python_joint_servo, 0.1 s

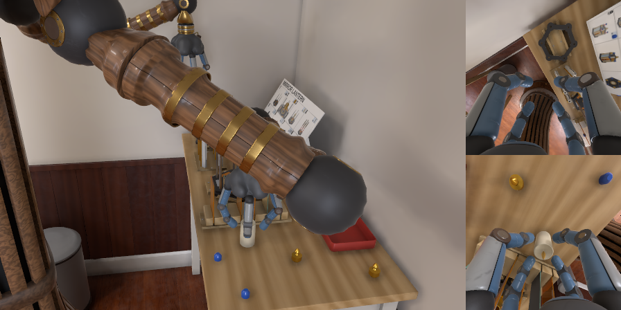R joints 69 67 -118 130 55 -85 -70, 449 -238 69, -1 0 -100, -74 67 1, 58, tips 0 -39 179, 39 0 179, 0 38 179, -39 0 178. L joints 61 62 -71 110 67 -115 -152, 633 367 282, 0 0 -100, 98 -18 0, 66, tips 0 43 179, 42 0 179, 0 -42 179, -42 0 179. Torso joints 403. Camera -123 -893 694, 55 71 -44, 80 -60 3
right.servo_j([1.200, 1.175, -2.052, 2.261, 0.965, -1.487, -1.220])
right.gripper.move(0.058)
right.move_thumb(0.000, -0.039, 0.179)
right.move_index(0.039, 0.000, 0.179)
right.move_middle(0.000, 0.038, 0.179)
right.move_ring(-0.039, 0.000, 0.178)
left.servo_j([1.068, 1.080, -1.233, 1.917, 1.174, -2.014, -2.652])
left.gripper.move(0.066)
left.move_thumb(0.000, 0.043, 0.179)
left.move_index(0.042, 0.000, 0.179)
left.move_middle(0.000, -0.042, 0.179)
left.move_ring(-0.042, 0.000, 0.179)
torso.move(0.403)

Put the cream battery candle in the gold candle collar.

right.servo_j([1.201, 1.172, -2.058, 2.259, 0.958, -1.482, -1.220])
right.move_middle(0.000, 0.039, 0.178)
right.move_ring(-0.039, 0.000, 0.179)
left.move_index(0.043, 0.000, 0.179)
left.move_middle(0.000, -0.043, 0.179)
left.move_ring(-0.043, 0.000, 0.179)
